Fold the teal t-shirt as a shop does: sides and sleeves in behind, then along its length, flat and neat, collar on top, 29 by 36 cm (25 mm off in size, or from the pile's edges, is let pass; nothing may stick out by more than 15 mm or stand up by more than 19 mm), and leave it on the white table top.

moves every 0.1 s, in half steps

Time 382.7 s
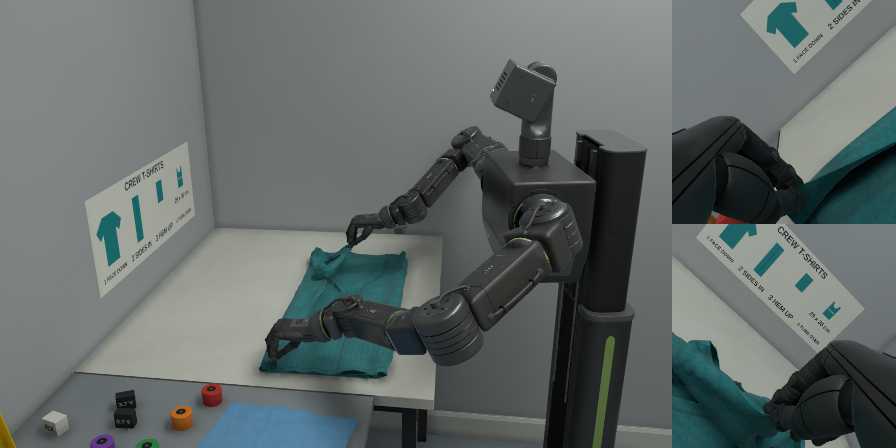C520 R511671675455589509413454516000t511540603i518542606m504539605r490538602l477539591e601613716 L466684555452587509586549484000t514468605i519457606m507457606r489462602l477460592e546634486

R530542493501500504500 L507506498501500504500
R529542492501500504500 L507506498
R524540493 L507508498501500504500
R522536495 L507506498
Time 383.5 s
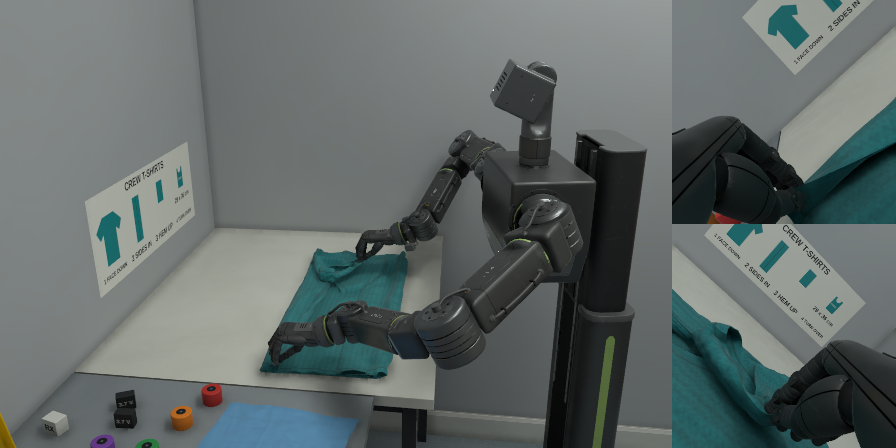C520 R517682674452587509414451516000t511541603i518543606m504539605r490538602l477539591e600616716 L468686555449586509584551484000t514468605i519457606m507457606r489462602l477460592e547635486

hold
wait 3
R502500499i497481490 Lt503467482
R502504499501500502500t505523486i498484492m501494496r499502500l499503501 L499498498t502472485i497516492m497508495r500497500l500498500
R502510499t503504497i499498498m500506499r499509501l498510502 L498498500t500489495i499502498m496497499r500491501l498490501
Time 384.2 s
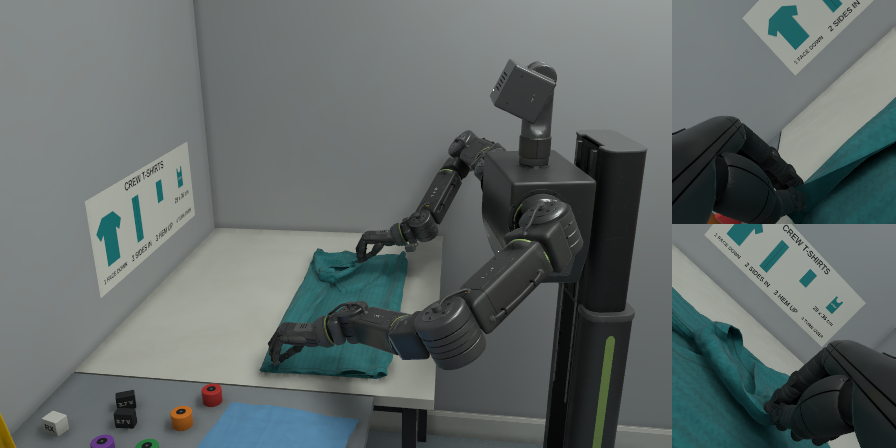C520 R518682674451587509415450516000t512541603i519543606m505540605r489539602l477541592e600616716 L468686555449586509584552484000t514468604i519457606m505457605r489461602l477459592e547635486

R500512498t501484501i500512500m499514501r499516501l498519501 L498498500t499508499i499488500m498486500r499484500l499480501
R500512498500500500500t501481501i500515500m498519500r500517500l500517500 Lt499515500i499485500m499482500r499481500l500483500
R500506498499500498500t501472502i499518499m499517501 Lt499518501i499483499m500484500r500485500
R502502499499500496500t501483501i499511499r501507499l501506499 L502498499500500498500t499511501i499490499m499492500r501492500l502495499
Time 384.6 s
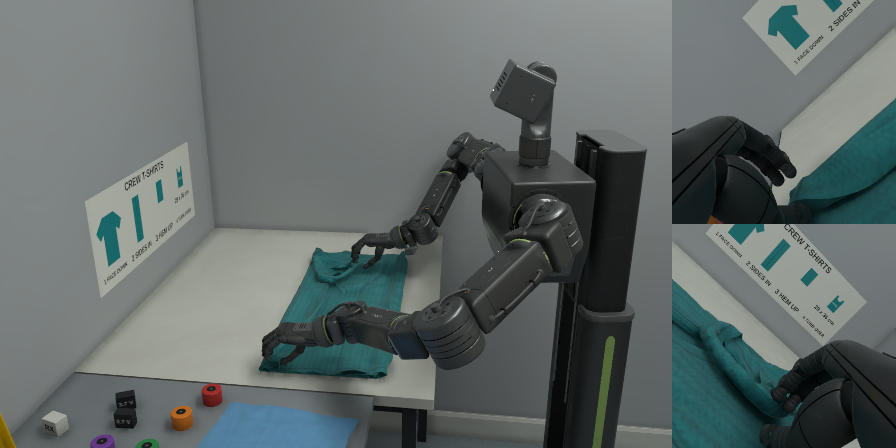C520 R517684674451587509415450516020t513524604i518557605m503557605r489556603l476558592e599617716 L467686555449586509584552484024t513479604i518443606m504441605r488443603l476441593e547635486

R504498499498500493500t500493501i499504500r501505500l501504499 L504496499t500503500i500496499m500498500r501496500l501496499
R507496498498500491500 L509494498499500496500
R511492498497500487500t500502500 L513492497499500496500t500499500m500501500
R513488497497500485500l500501500 L517488496499500494500
